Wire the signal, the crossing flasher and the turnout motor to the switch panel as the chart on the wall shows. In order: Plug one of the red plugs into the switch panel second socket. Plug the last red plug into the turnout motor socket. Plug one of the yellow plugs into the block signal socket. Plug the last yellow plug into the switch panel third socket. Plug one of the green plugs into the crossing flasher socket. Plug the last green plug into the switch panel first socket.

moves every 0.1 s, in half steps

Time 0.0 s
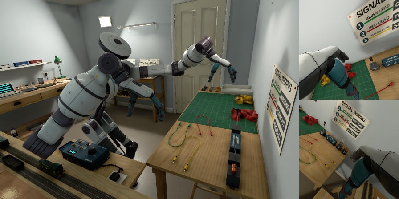C521 R489576404500600500596500472119t521486652i530630654m506630655e379595394 L611571505499600500404499528119t522514652i530370654m506370654e557567613

hold
R500494500 L500494500e499506496
R500482500e503490500 L500480500e498508486
R498468501e506478500 L497464500e495502478
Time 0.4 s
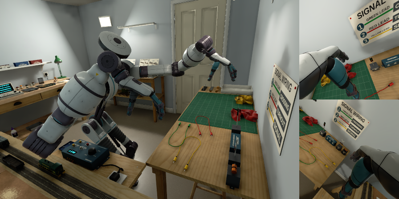C521 R489573404500600500596500472119t521486652i530630654m506630655e379594394 L611568505499600500404499528119t522514652i530370654m506370654e557568611

R497454500499500498500e504466502 L497450500500500497500e492490475
R497442500e503452500 L498440501e489478475
R498436501e502444499 L497434500e488468473
R498440501502500499500e499444498 L498438501e488464479
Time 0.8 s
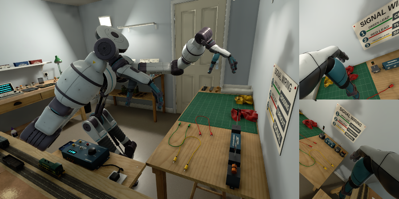C521 R489561404501600500596499472119t521486652i530630654m506630655e380584393 L610554505501600500404501528119t522514652i530370654m506370654e555563606

R500454500e496454501 L498452501e487466485
R500458500499500498500e495458504 L500458500e485468489
R500452500499500498500e494452502 L499452498500500497500e484462487
R498452501e494450502 L497450500e483460489
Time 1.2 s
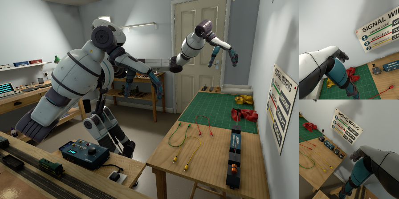C521 R489551404502600500596498472119t521486652i530630654m506630655e379574394 L610544505501600500404501528119t522514652i530370654m506370654e552556603

R498458501e493454504 L497456500e480464488
R500458500e491452505 L500458500e478462487
R500460500e490450503 L502460499e474464485
R500466500e488450505 L503470500501500502500e470470483
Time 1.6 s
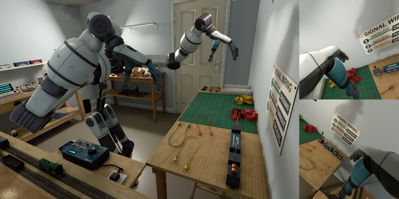C521 R489543404502600500596498472119t521486652i530630654m506630655e378563394 L610535505501600500404501529119t522514652i530370654m506370654e548548600

R502476499501500502500e487454506 L503484500e467476483
R504490499500500503500e488466505 L504502499501500502500e469492485
R504504499500500503500e495486504 L504518499500500503500e483510486
R504510499e500502500 L504520499e495516491
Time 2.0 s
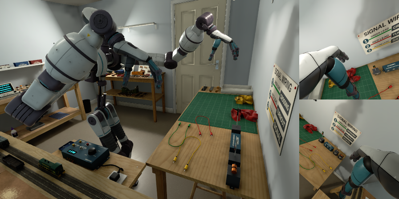C521 R489542404499600500596501472119t521486652i530630654m506630655e375556395 L610537505499600500404499529119t522514652i530370654m506370654e542546597

Re502504499
hold
hold
B500501499
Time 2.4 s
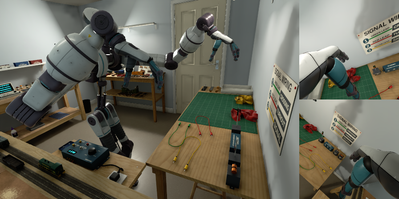C521 R490542404500600500596500472119t521486652i530630654m506630655e376557395 L611536505499600500404499529119t522514652i530370654m506370654e542547597

B501503493
B504508484
B507513473
B509517463
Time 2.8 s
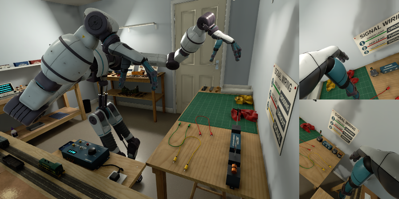C521 R483542402500600500594500466119t521486652i530630654m506630655e371557399 L610536497499600500406499534119t522514652i530370654m506370654e546547594

B511521454
B513525446
B515529439
B517532432
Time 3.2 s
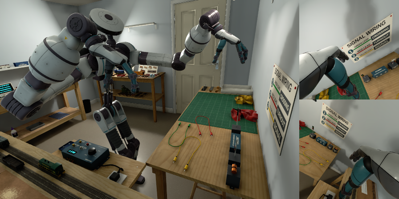C521 R465542400500600500588500452119t521486652i530630654m506630655e355557413 L605536473499600500412499548119t522514652i530370654m506370654e557547580

B518534427
B520536423
B521537420
B521538417
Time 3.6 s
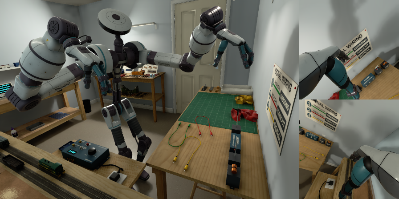C521 R440541402500600500575500434119t521486652i530630654m506630655e336557439 L593536443499600500425499567119t522514652i530370654m506370654e569547558

B521538417
B521538418
B521537420
B520535423
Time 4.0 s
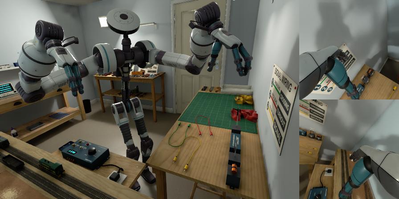C521 R415541410500600500557500418119t521486652i530630654m506630655e322557471 L573536414499600500443499582119t522514652i530370654m506370654e576547531

B518533428
B516530434
B514527441
B513524449
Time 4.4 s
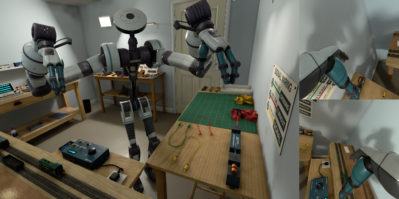C521 R397541420500600500541500409119t521486652i530630654m506630655e316557498 L553536395499600501459499591119t522514652i530370654m506370654e577547509

B511521457
B508516466
B505511476
B503507486
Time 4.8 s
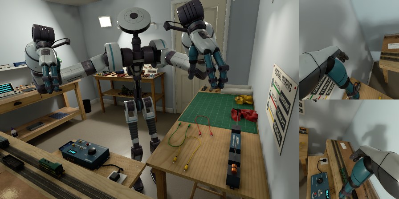C521 R389541426500600500533500406119t521486652i530630654m506630655e315557513 L542536387499600501467499594119t522514652i530370654m506370654e576547497

hold
hold
hold
hold
hold
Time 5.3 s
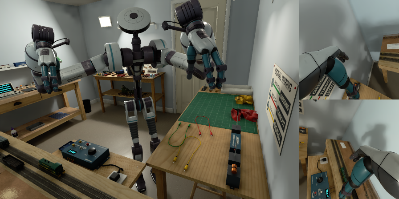C521 R388542427500600500532500405119t521486652i530630654m506630655e315557515 L541536387500600500468499595119t522514652i530370654m506370654e576547496

Li499500500m500504500
Li497500500m500529496
Li494500499m501561476
Li493500499m502565452
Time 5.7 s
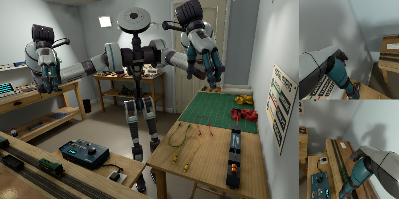C521 R388541427500600500532500405119t521486652i530630654m506630655e315556515 L541536387499600500468499595100t522514652i526371653m506415642e576547496

Lm502543447
Lm502518466
hold
Lm500502493
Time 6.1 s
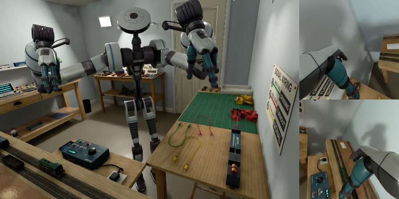C521 R388541427500600500532500405119t521486652i530630654m506630655e315556515 L541536387499600500468499595085t522514652i522371653m508445598e576547496

hold
L505494493495500497500t500497501i500510502m500500496
L513484481484500487500t500493501i500514502
L518476472478502480500t500490501i500516501
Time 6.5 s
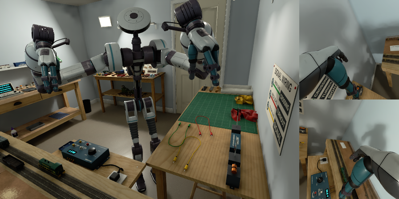C521 R388541427500600500532500405119t521486652i530630654m506630655e315556515 L543534384505600493468508594075t522509653i522382655m508445593e577547496

L521474469475502479500t500489500i500513500
L516478476479502484500t499490500i499511500
Lt499490500i499510496
L502498496t500489500i501511490
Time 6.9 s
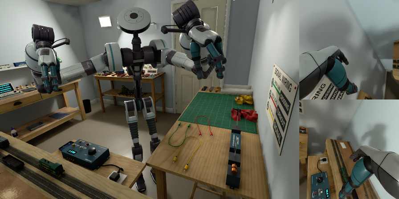C521 R389541427500600500532500405119t521486652i530630654m506630655e315557515 L546530379514597482470521593055t521496653i521397652m508445593e579546497

Lt500490499i502510485
Lt501490494i503509485
Lt502489486i502509490
L500498500499500498500t503489482i502510496
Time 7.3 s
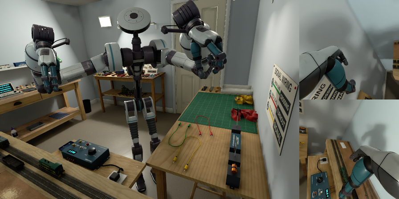C521 R388541427500600500532500405119t521486652i530630654m506630655e315556515 L546530379514597482470521593034t523482644i525410636m508445593e579546497

L502496496497500497500t501491486i501510499
L504492492493500495500t501491492i501505500
L507486486489500491500t500491498i501504500
L510482484486502486500t500491499i500502500
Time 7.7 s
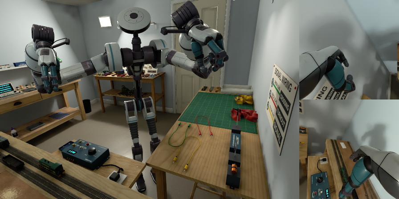C521 R388541427500600500532500405119t521486652i530630654m506630655e315556515 L548528377519595477472528592019t524471634i526418635m508445593e580546497

L510478481481504484500
L509474479479504481500t500498500
L510466478476504478500t500499500
L509458477474506475500t500499500
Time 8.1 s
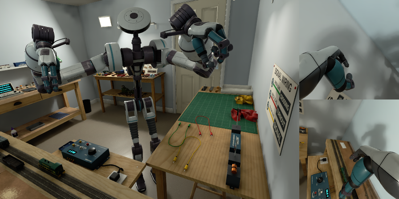C521 R389541427500600500532500405119t521486652i530630654m506630655e315556515 L550522372531587462479545587014t524466634i526419635m508445593e582546498

L506456476471508472500t500500499i500502499m500500499e522496513
L503452476467510467500i500499500e523496515
L500446479466512466500t500499500i500499500e524498516
L496444483466514463500i500499500e524500516
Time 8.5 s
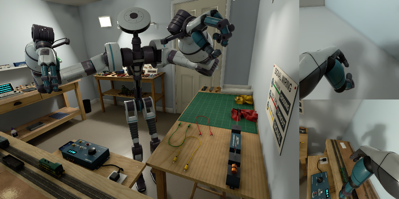C521 R388541427500600500532500405119t521486652i530630654m506630655e315556515 L551510366545568442498566575013t524466633i526419635m508445592e586544501

L491442486464514460500m500500501e528500518
L482442491464518457500e530500520
L472444498464520454500e529500522
L461448504464524452500e531498524
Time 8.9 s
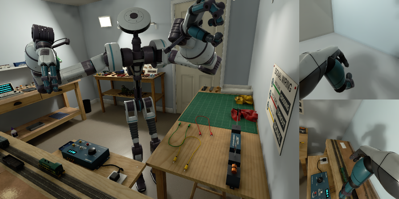C521 R388541427500600500532500405119t521486652i530630654m506630655e315557514 L547497364552536423528579555012t524465633i526419635m508446593e591544504

L448458510466526447500e532498525
L438474516471528444500e533498527
L427490522475532440500e533498527
L418508527478534437500e534498529
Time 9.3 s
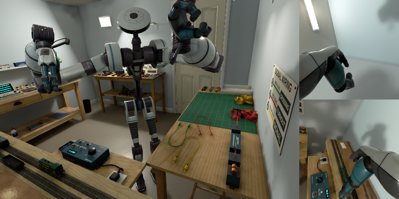C521 R388541427500600500532500405119t521486652i530630654m506630655e315557515 L533490367542499409567568530012t524465633i526419635m508445593e597542509

L413532534482534435500e533498530
L410556539486536431500e534498531
L415580545492536428500e534496534
L423608549498534426500e534498534
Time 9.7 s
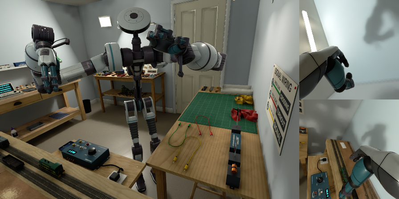C521 R388542427500600500532500405119t521486652i530630654m506630655e315557515 L514502376513476404596529506012t524465633i526419635m508445593e604542515

L434628553502534425500e531498534
L451650554508532423500e532498535
L471668559512530422500e532496535
L493684560516526419500e531496537
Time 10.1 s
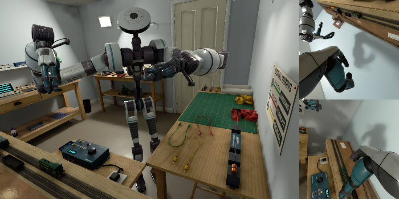C521 R388542427500600500532500405119t521486652i530630654m506630655e315557515 L504533388480481404596475485012t524465633i526419635m508445593e611541522

L515690568518524419500e531498537
L539688569521520420500e528494536
L559690573523518418500e527492535
L574682582521518417500e524488535
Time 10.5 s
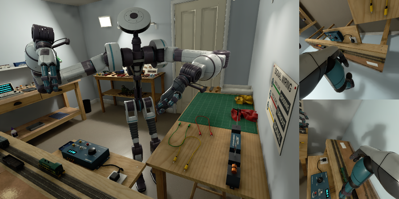C521 R389541427500600500532500405119t521486652i530630654m506630655e315557515 L512572402463508407565430468012t524465633i526419635m508445593e617541530

L583676592520520415500e524488535
L588664604519526414500e523488533
L592650613517530415500e521486532
L595630616516532416500e520484530
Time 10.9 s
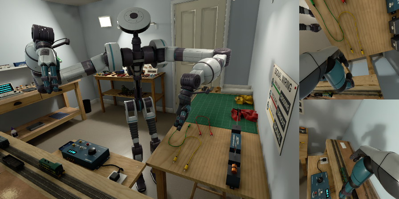C521 R388542427500600500532500405119t521486652i530630654m506630655e315557515 L530606424460539417508411454012t524465633i526419635m508445593e623539538

L598610616516532419500e519486529
L598592614518530422500e515488527
L597574606516528426500e513490525
L594554599516526432500e513488525
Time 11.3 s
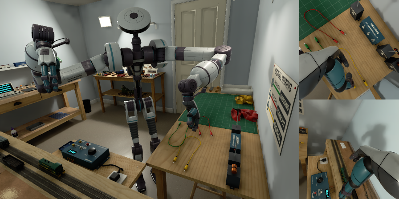C521 R388541427500600500532500405119t521486652i530630654m506630655e315556515 L551625447471565429453426452012t524465633i526419635m508445593e627537546

L588544596515524437500e512494524
L583526587514522442500e512494524
L576516578513520447500e510494521
L566510572513516450500e508496519
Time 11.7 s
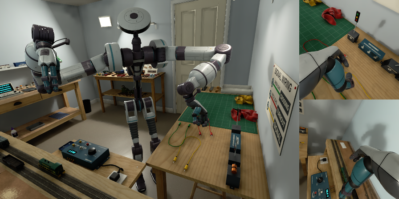C521 R389542427500600500532500405119t521486652i530630654m506630655e315557514 L569631465488578439422455457012t524465633i526419635m508445593e630535552

L558500566512514456500e507496518
L550496560511512460500
L544496555510510465500
L537490544506508469500
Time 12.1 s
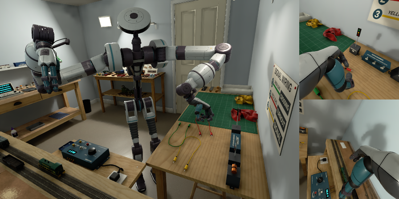C521 R388541427500600500532500405119t521486652i530630654m506630655e315557514 L580630476505583444409480463012t524465633i526419635m508445593e632534556

L529490538505506475500
L523492533505506478500
L518492527504504483500e503504510
L514492520503502487500e503506510
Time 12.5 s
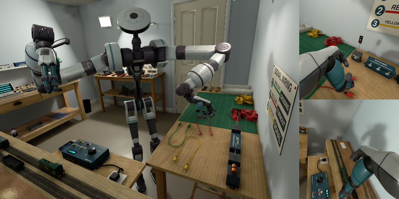C521 R388541427500600500532500405119t521486652i530630654m506630655e315557515 L585628483514583446406494467012t524465633i526419635m508445593e633534559

L510496512502502490500
L505498506
hold
hold
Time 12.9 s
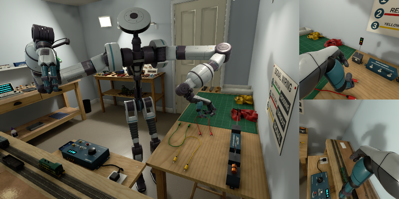C521 R388541427500600500532500405119t521486652i530630654m506630655e315557515 L586627484516583446405497468012t524465633i526419635m508445593e633534560

L503520500504506502500
L506540500507514502500
L510558502510522502500
L511562504511524504500
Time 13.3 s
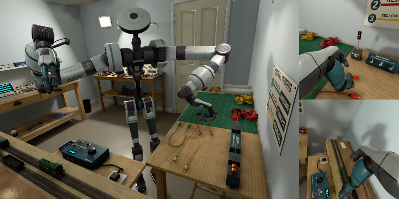C521 R388541427500600500532500405119t521486652i530630654m506630655e315557515 L587636484509586450402498478012t524465633i526419635m508445593e634536561

L510560502511522504500
L507550502507518502500e500508506
L504530502504510502500
hold
